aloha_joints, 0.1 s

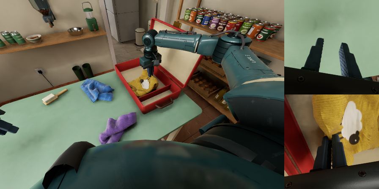R joints 86 51 -91 83 84 -87 -148, 526 -328 101, 0 -7 -100, 0 100 -7, 4. L joints 75 61 -72 101 88 -93 17, 459 305 137, 0 -8 -100, -36 -93 8, 28. Torso joints 378. Base. Head -29 49. Camera 98 -37 503, 58 -32 -75, -48 -88 0
[1.303, 1.066, -1.251, 1.758, 1.528, -1.628, 0.304, 0.26, 1.494, 0.883, -1.595, 1.441, 1.473, -1.518, -2.581, 0.04, 0.378, 0.000, 0.000, 0.000, -0.500, 0.850]

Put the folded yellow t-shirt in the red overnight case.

[1.301, 1.067, -1.252, 1.759, 1.526, -1.624, 0.304, 0.26, 1.491, 0.885, -1.639, 1.429, 1.449, -1.485, -2.593, 0.00, 0.379, 0.000, 0.000, 0.000, -0.499, 0.850]
